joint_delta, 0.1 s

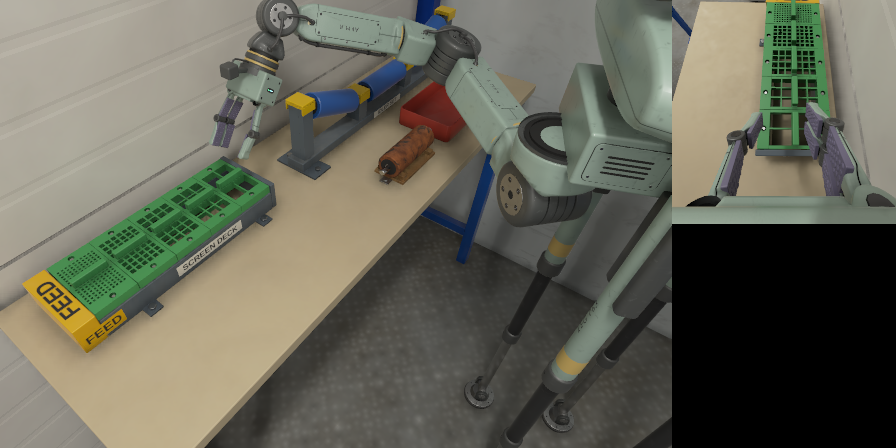R joints 64 99 -74 92 -58 75 -38, 786 -20 163, 23 56 -80, 93 -38 1, 54. Torso joints 594. Base. Camera 404 635 682, 18 -68 -71, -96 -26 1

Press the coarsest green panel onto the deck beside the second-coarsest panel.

R556514539573528508538536 B500500500
